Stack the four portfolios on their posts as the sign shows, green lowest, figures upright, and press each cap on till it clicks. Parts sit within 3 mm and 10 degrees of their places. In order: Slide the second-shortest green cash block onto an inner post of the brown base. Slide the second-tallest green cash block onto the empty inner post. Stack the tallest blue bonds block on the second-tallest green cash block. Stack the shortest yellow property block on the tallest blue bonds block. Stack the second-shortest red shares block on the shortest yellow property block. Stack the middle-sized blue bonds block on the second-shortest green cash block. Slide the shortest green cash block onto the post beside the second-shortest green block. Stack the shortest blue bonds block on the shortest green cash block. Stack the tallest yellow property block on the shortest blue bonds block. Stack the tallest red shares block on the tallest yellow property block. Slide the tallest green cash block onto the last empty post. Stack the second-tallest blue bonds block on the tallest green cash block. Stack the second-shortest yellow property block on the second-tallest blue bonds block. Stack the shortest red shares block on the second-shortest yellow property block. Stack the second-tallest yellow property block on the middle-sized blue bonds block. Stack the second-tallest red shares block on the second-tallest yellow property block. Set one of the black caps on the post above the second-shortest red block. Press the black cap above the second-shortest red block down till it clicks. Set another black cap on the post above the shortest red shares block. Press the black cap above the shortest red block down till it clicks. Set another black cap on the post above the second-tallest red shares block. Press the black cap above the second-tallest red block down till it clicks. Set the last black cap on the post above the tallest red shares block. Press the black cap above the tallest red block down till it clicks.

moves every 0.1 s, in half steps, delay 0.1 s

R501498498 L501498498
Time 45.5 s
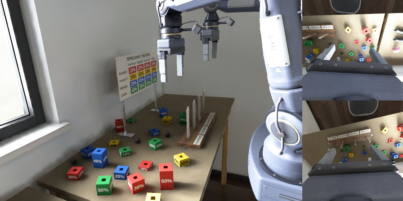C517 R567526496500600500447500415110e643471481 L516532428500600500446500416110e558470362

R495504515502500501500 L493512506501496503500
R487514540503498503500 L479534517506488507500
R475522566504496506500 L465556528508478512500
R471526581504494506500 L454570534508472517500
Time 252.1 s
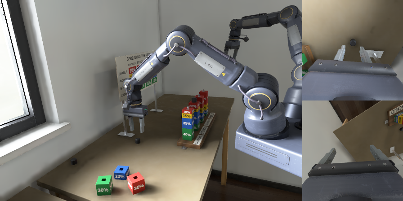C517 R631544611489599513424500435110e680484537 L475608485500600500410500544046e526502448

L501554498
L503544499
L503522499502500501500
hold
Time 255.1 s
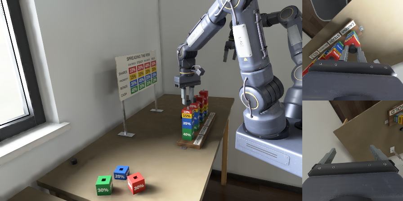C517 R631544611489599513424500435110e680484537 L537573479500600500409500460025e566471420

L501500498
L501500498
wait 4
L499500497
hold
hold
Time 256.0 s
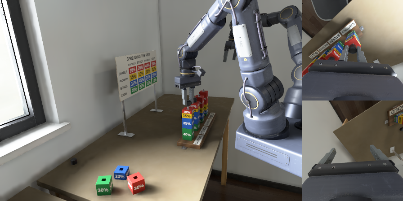C517 R631544611489599513424500435110e680484537 L537573479500600501409500459025e566471420

hold
L501500498
L501504498
L501508498
L501510498
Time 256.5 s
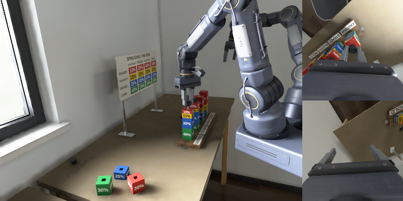C517 R631544611489599513424500435110e680484537 L537574479500600501409500459025e565471421

L501508498
L501508498
L501508498
L502510496
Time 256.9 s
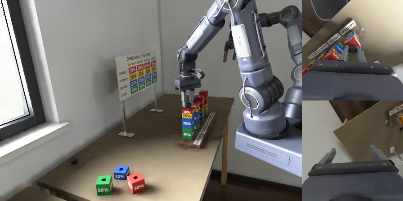C517 R631544611489599513424500435110e680484537 L537576479500600501409500459025e565471421

L502506496
hold
L502500496
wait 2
L502500496498500499513
hold
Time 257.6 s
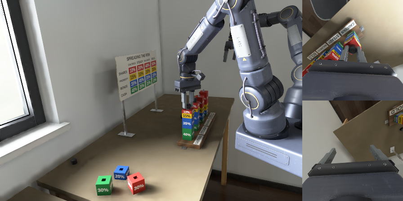C517 R631544611489599513424500435110e680484537 L537577479500600501409500459025e564471422

L502498496
hold
hold
hold
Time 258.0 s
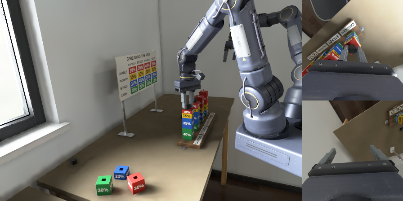C517 R631544611489599513424500435110e680484537 L537577479500600500409500459038e564471422

L500490500
L502478501
L502470501
L501472498
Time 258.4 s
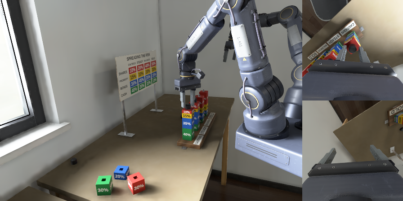C517 R631544611489599513424500435110e680484537 L537575479500600500409500459038e565471421

L501480498
hold
hold
hold
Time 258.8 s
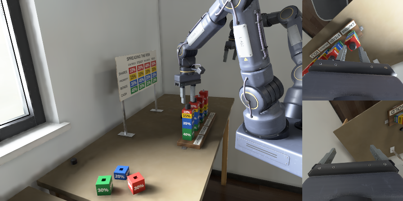C517 R631544611489599513424500435110e680484537 L537571479500600500409500459038e566471419

L501500498500500500462
hold
hold
hold
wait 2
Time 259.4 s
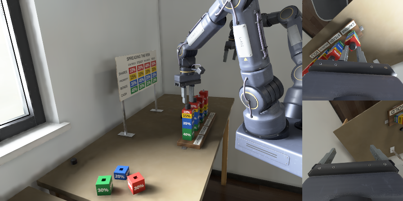C517 R631544611489599513424500435110e680484537 L537571479500600500409500459017e566471419

hold
hold
L501502498
L501508498
L501512498
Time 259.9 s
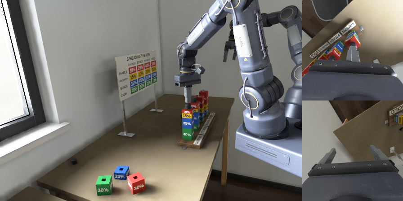C517 R631544611489599513424500435110e680484537 L537571479500600500409500459000e566471419

L501514498
L501514498
L501518498
L501524498
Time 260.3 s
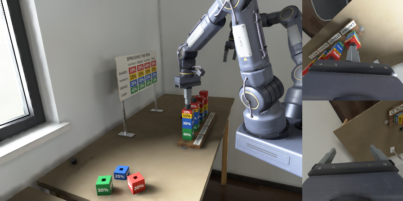C517 R631544611489599513424500435110e680484537 L537573479500600500409500459000e565471421

L501526498
L501526498
hold
hold
L501502498
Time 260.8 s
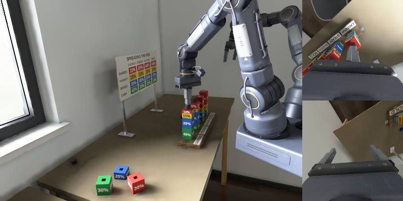C517 R631544611489599513424500435110e680484537 L537573479500600500409500459000e565471421

L501482498
L501478498
hold
hold
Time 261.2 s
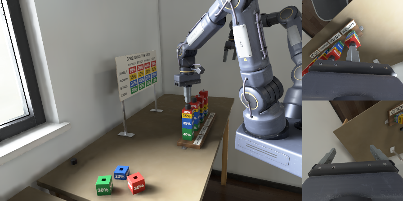C517 R631544611489599513424500435110e680484537 L537571479500600500409500459000e566471419

L501498498
L501498503500500500540
L507492523500500500540
L511486549500502500540
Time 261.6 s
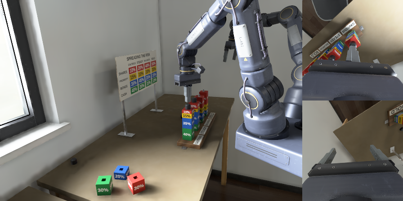C517 R631544611489599513424500435110e680484537 L537570480500600500409500459000e566471419

L516488577502504501540
L520494592500504500540
L523496600500502500500
L523498600502502501500
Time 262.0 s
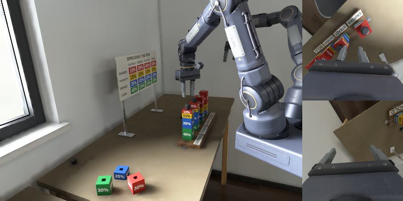C517 R631544611489599513424500435110e680484537 L541568500500600500408500462046e561472434

L522502599502504501500
L520508598
L516516597500504500500
L513528598
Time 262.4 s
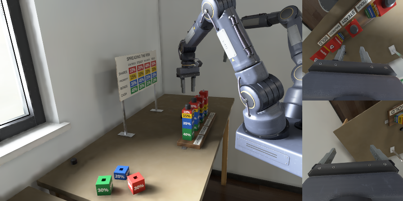C517 R631544611489599513424500435110e680484537 L544570519500600500407500463046e560475448

L509540594502502501500
L505552588502502501500
L499562581502504501500
L495570575
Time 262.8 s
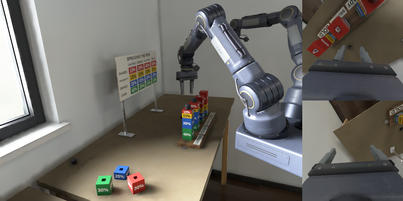C517 R631544611489599513424500435110e680483537 L546581541500600499406500466046e558487472

L489576565
L487582558503502499500
L486578546
L488566536502502501500
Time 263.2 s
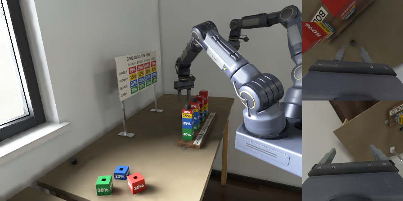C517 R631544611489599513424500435110e680483537 L543596553500600500406500467046e556497484

L492538518
L495516507
L498500499
hold
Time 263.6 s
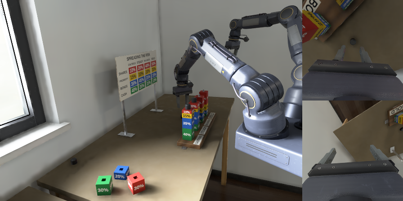C517 R631544611489599513424500435110e680483537 L542603557500600500405500468046e555505490

hold
hold
L501522498
L499544497
L499558497
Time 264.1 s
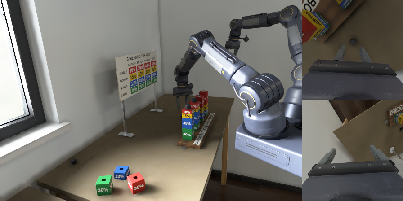C517 R631544611489599513424500435110e680483537 L542606557500600500405500468046e555506490

L499562497500500500491
L499554497
L499542497
L501522498
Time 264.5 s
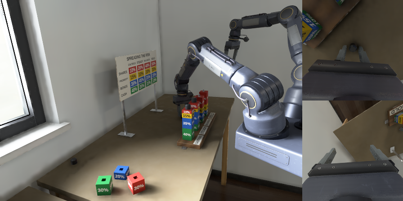C517 R631544611489599513424500435110e680483537 L542619557500600500405500468037e554514495

hold
hold
L501498498500500500477
hold
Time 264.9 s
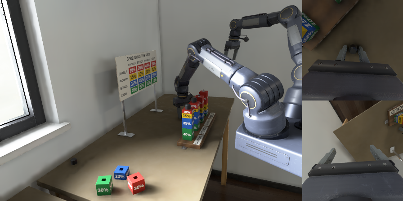C517 R631544611489599513424500435110e680483537 L542621557500600500405500468030e554515495

hold
hold
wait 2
L501468492
L504432486
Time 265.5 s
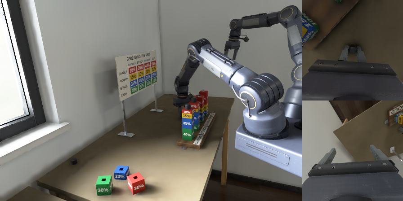C517 R631544611489599513424500435110e680483537 L542620557500600500405500468025e554515495

L505402483
L508394477
L512392473
L516392468500498500500
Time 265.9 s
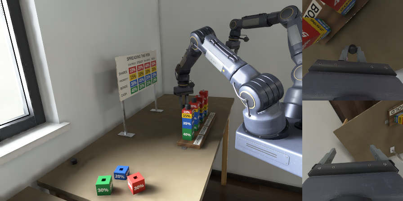C517 R631544611489599513424500435110e680483537 L543600553500600500405500468025e556503488

L523394458500496500500
L531404446498496499500
L543422432498494499500
L551444424500492500500
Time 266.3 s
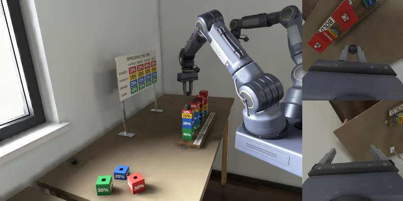C517 R631544611489599513424500435110e680483537 L549579544500600500406500465025e560488475

L556468424500492500500
L551490431498492499500
L532500457
L513500482
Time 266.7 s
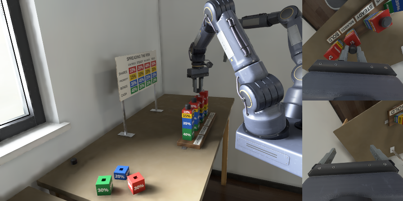C517 R631544611489599513424500435110e680484537 L560573529500600500408500460025e564477461

hold
hold
L501498498
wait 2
L501502498
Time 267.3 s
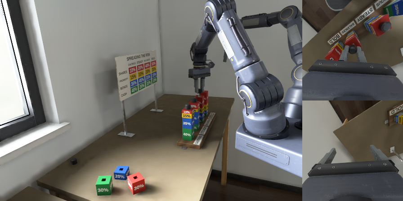C517 R631544611489599513424500435110e680484537 L561573528500600499409500460025e565477460

L502506496502500501500
L500510496
L499508497
L499508497
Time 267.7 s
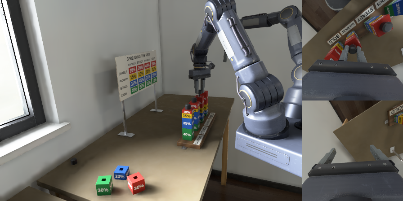C517 R631544611489599513424500435110e680484537 L561575528499600500408500460025e565477460

L501508498
L502510496
L502510496
hold
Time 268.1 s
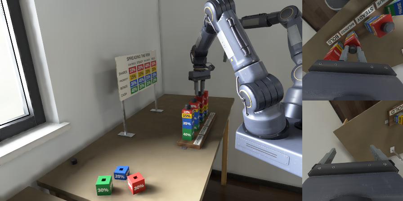C517 R631544611489599513424500435110e680484537 L561577528499600500409499460025e565477461

hold
hold
L503498499501500498513
hold
hold
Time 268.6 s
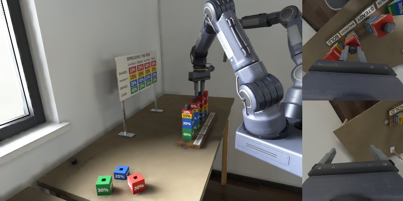C517 R631544611489599513424500435110e680484537 L561577528500600500409500460025e565477461

hold
hold
L499500497
L499492497
L499476497
